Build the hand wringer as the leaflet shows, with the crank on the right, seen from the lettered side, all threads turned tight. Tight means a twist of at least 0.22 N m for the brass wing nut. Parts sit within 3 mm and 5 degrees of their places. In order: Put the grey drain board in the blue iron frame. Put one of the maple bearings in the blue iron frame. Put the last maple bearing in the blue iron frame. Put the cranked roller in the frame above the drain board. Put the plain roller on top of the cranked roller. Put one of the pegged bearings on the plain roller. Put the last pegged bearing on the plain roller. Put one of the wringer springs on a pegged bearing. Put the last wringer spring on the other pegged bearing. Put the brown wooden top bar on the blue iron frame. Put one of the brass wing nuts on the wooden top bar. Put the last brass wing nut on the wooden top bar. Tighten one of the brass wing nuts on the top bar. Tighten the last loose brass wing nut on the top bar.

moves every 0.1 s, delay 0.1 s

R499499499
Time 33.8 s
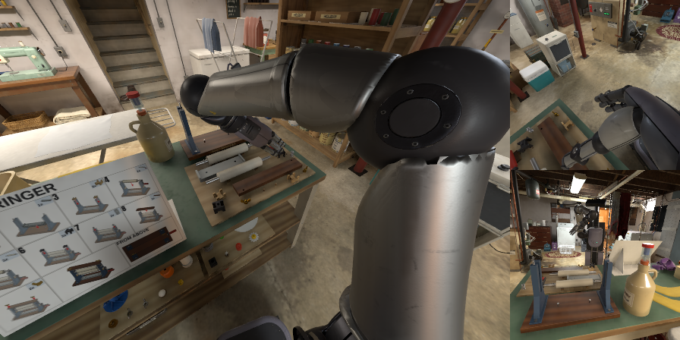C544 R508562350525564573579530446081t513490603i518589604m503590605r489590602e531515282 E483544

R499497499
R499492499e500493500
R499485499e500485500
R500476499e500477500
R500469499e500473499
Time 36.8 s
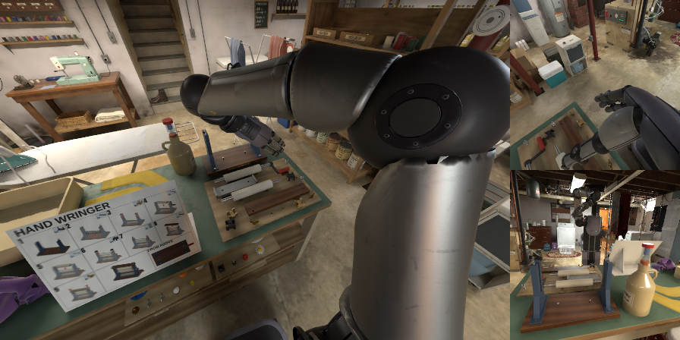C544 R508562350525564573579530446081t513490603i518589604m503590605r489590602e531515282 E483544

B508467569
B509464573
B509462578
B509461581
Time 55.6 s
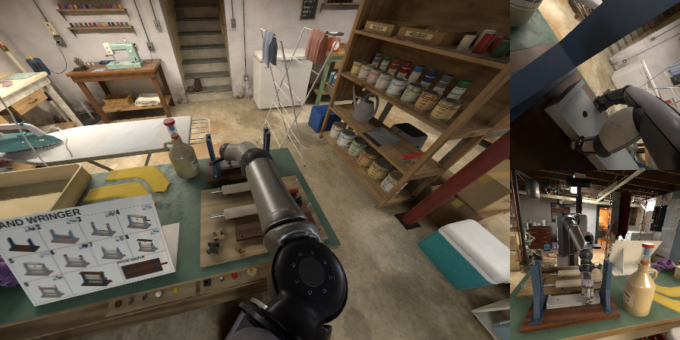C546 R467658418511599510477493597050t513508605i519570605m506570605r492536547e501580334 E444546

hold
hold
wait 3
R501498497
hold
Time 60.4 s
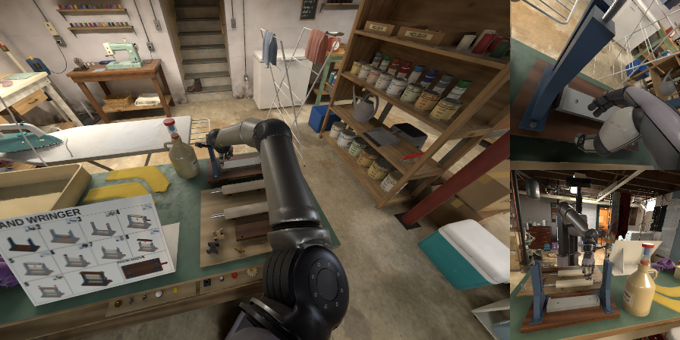C546 R464638401488599490529514595038t512514604i520565605m506565605r492534555e510558334 E444546

R506502475494525506500
R507503475494525505500
R508503475494525504500
R510504475495526503500
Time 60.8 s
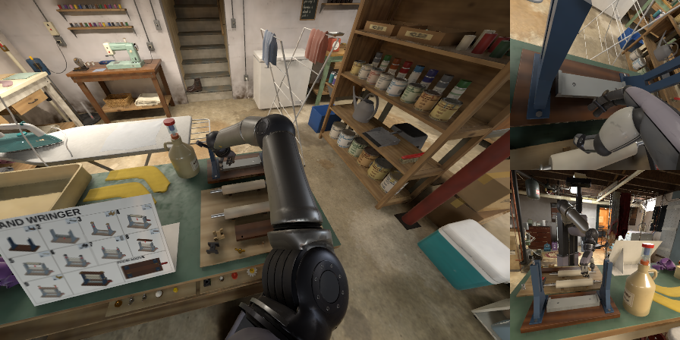C546 R465639393478597488552522582038t512514604i520565605m506565605r492534556e512555333 E444546

R511504475495526503500
R512504475496526502500
R513504474496526501500
R514505474497526501500
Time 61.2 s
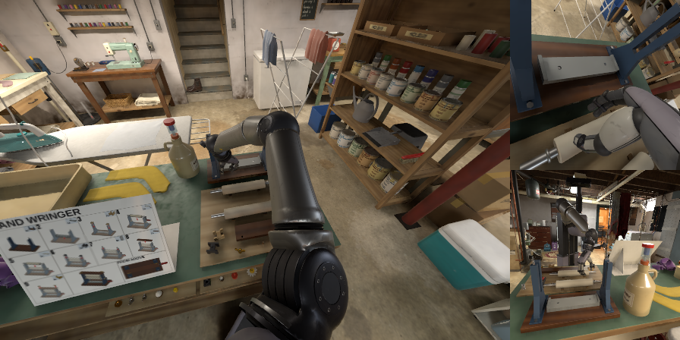C546 R469640386472595490572528563038t512514604i520565605m506565605r492534556e513553333 E444546

R514504474497526500500
R515505475498526499500
R516504475498526498500
R517504474498526497500
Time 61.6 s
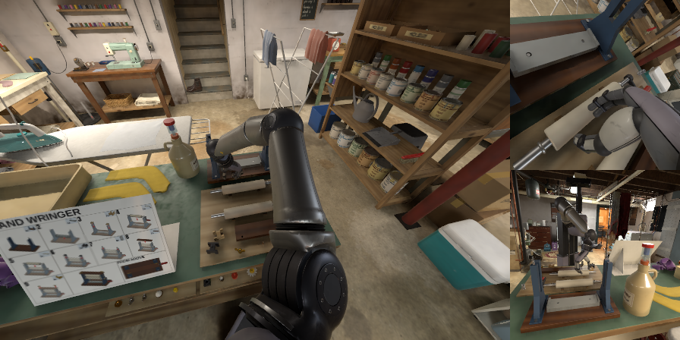C546 R473642378469595496587530539038t512514604i520565605m506565605r492534556e515551332 E444546

R518504474499526497500
R518503474499526496500
R520503474500526495500e500493497
R520503473500526495500
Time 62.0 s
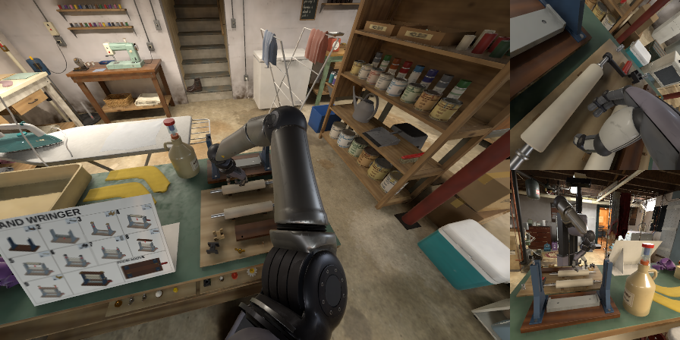C546 R479644371472596503595527513038t512514604i520565605m506565605r492534556e516549332 E444546

R521503473501526494500
R521502473502525493500
R522502473502525492500
R522501473502525492500
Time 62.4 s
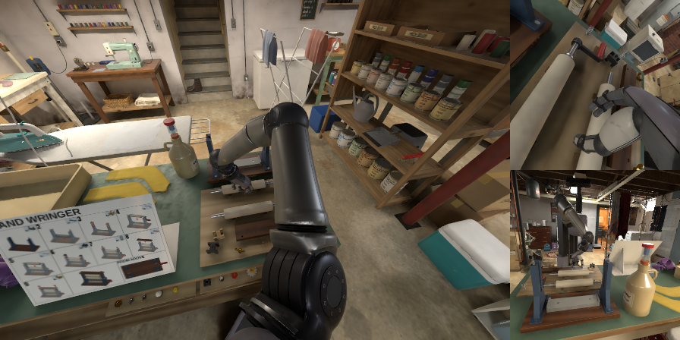C546 R486645363481597511597521486038t512514604i520565605m506565605r492534556e517547331 E444546

R523501472503525491500
R523500472503524491500
R523500472503524490500
R523500472504524489500
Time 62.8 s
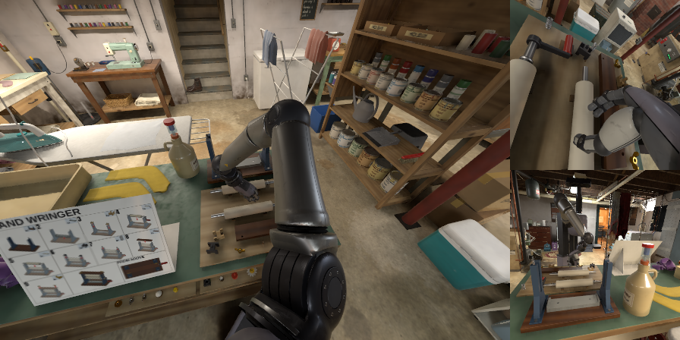C546 R493645355493598518591513461038t512514604i520565605m506565605r492534556e517545330 E444546

R523499472504524488500
R524499472505523488500
R524499471505522487500
R524499471505522487500
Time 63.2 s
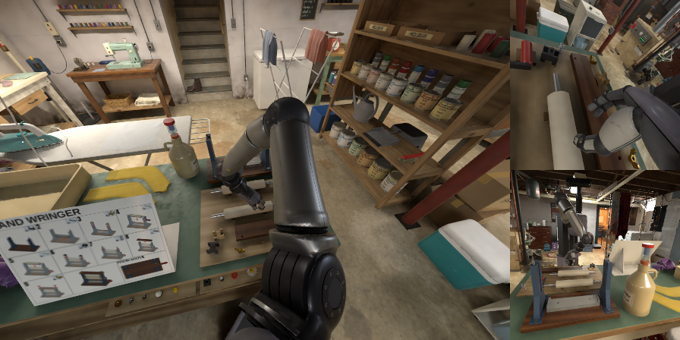C546 R501645347511597522579505439038t512514604i520565605m506565605r492534556e516544329 E444546

R524499471506522486500
R524498471506522486500
R523498471506521485500
R523498471507520485500
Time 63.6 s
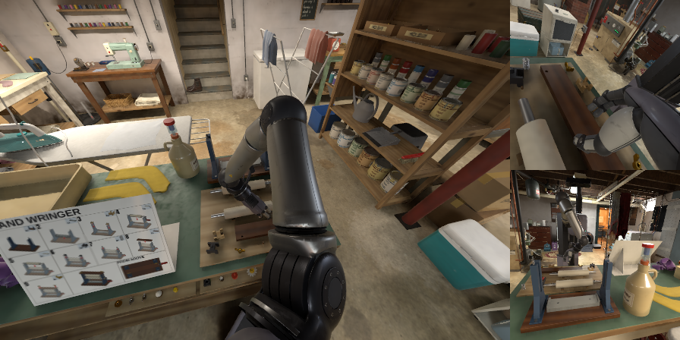C546 R510645338530592523563499422038t512514604i520565605m506565605r492534556e514543329 E444546

R523499471507520484500
R523500471507519484500
R523502472507519483500
R522504473507518483500
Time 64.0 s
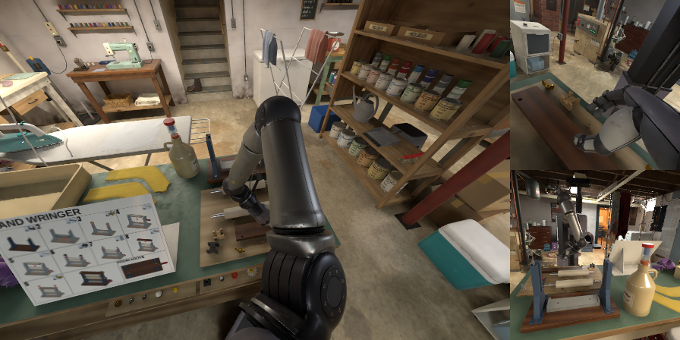C546 R518644329550584522545496411038t512514604i520565605m506565605r492534556e512543329 E444546

R520506475507516484500
R518508478506513486500
R517513480506512488500
R516518482505510489500
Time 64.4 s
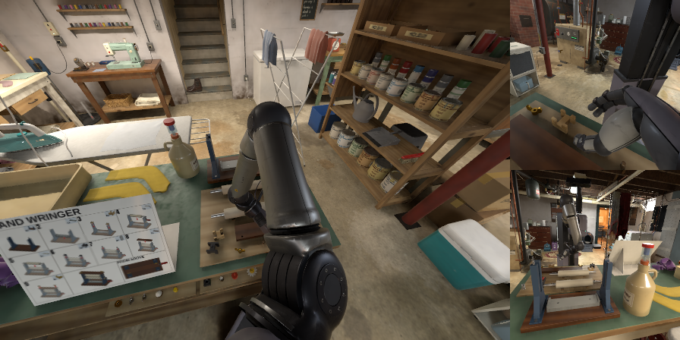C546 R525646322567573517528497404038t512514604i520565605m506565605r492534556e507546330 E444546

R515523486504508491500
R511525491503506493500
R507519494
hold
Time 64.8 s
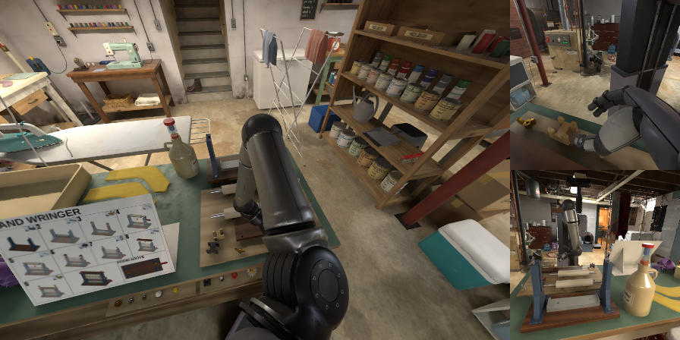C546 R529653318575565514520499402038t512514604i520565605m506565605r492534556e504554332 E444546

hold
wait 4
R500500500
R499500501
hold
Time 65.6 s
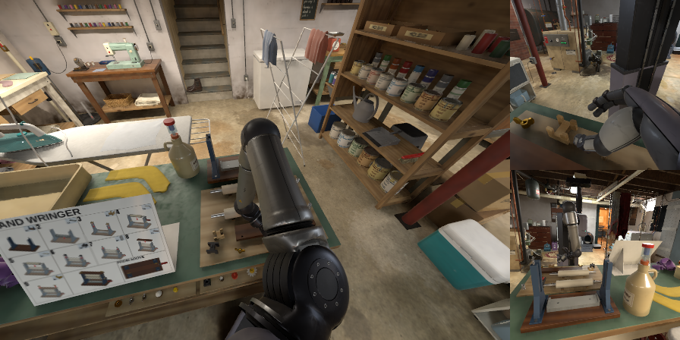C546 R530655317575564514519499402038t512514604i520565605m506565605r492534556e503557333 E444546

hold
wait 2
Rt500499500i500501500
Rt500494501i498507501m499492497
Rt500485501i496516501m499479483
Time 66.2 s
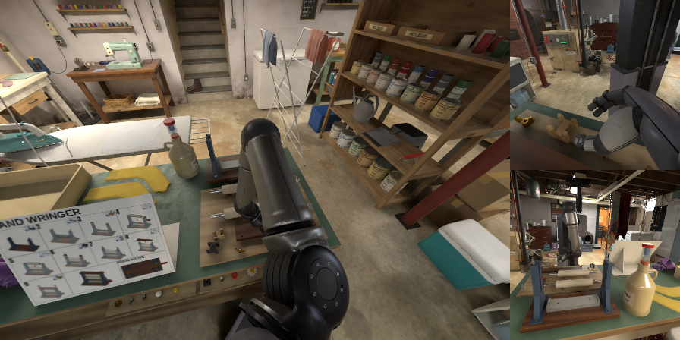C546 R530655318575564514519499402039t512514604i520566605m506565605r492534556e503557333 E444546

Rt501482501i495518500m499473467
Rt501482499i495515498m500481466
Rt501488498i497509497m500492477
Rt500493498i498505498m501498490
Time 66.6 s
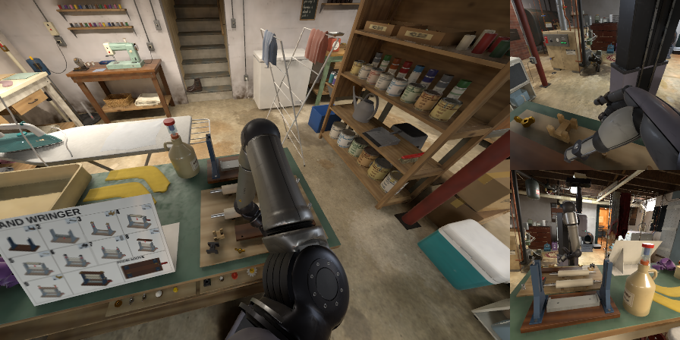C546 R530655318575564514519499402054t513494605i514585605m504538572r492534556e503557333 E444546

Ri499503499m501499494
hold
Rt499508501i499491500m500500497
Rt500512501i500488501
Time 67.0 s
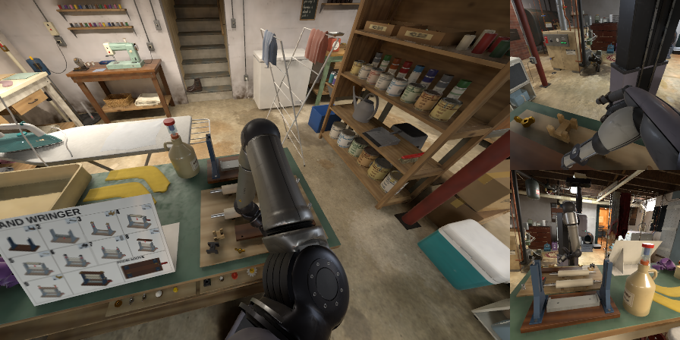C546 R530655318575564514519499402060t513489603i513588604m505536563r492534556e503557333 E444546

Rt500515501i500488501
Rt500512500i500488500
Rt500512500i500489500
Rt500503500i500497500m500500499
